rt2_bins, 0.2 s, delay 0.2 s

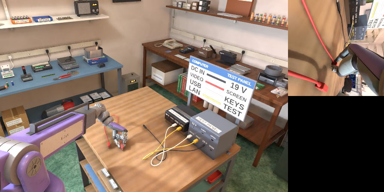R 552 -16 14, -50 -44 -74, 66 -75 0, 0, tips 15 40 122, 16 62 122, 7 33 75, -8 28 66, -17 31 58. Base. Camera -114 -554 825, 74 45 -50, 53 -85 2

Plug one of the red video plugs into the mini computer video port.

0 129 128 132 128 128 128 255 129 131 126 129 125 127 128 128 128 128 128 128 128 128 128 128 128 128
